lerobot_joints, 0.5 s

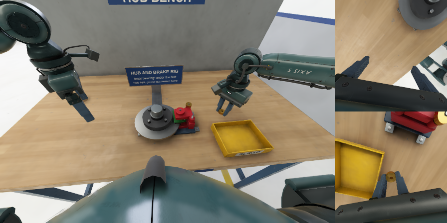R joints 107 60 -106 112 -83 85 -70, 421 -270 70, 0 0 -100, 86 52 0, 23. L joints 109 56 -90 115 107 -100 0, 391 229 168, 0 0 -100, -87 -50 0, 110. Torso joints 342. Base. Head -5 46. Camera 109 -7 411, 69 -6 -72, -9 -100 0
{"right_j1.pos": 106.5, "right_j2.pos": 60.2, "right_j3.pos": -106.3, "right_j4.pos": 112.3, "right_j5.pos": -83.4, "right_j6.pos": 85.1, "right_j7.pos": -70.3, "right_grip.pos": 21, "left_j1.pos": 108.9, "left_j2.pos": 56.1, "left_j3.pos": -89.7, "left_j4.pos": 114.9, "left_j5.pos": 106.6, "left_j6.pos": -100.1, "left_j7.pos": 0.2, "left_grip.pos": 100, "t1.pos": 342.4, "forward.pos": 0.0, "left.pos": 0.0, "turn_left.pos": 0.0, "pan.pos": -5.1, "tilt.pos": 46.0}

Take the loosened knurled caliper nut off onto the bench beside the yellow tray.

{"right_j1.pos": 104.7, "right_j2.pos": 66.7, "right_j3.pos": -110.3, "right_j4.pos": 106.1, "right_j5.pos": -87.1, "right_j6.pos": 81.7, "right_j7.pos": -21.9, "right_grip.pos": 12, "left_j1.pos": 109.1, "left_j2.pos": 56.0, "left_j3.pos": -89.6, "left_j4.pos": 114.8, "left_j5.pos": 106.8, "left_j6.pos": -100.3, "left_j7.pos": 0.3, "left_grip.pos": 100, "t1.pos": 340.9, "forward.pos": 0.0, "left.pos": 0.0, "turn_left.pos": 0.0, "pan.pos": -5.1, "tilt.pos": 46.0}
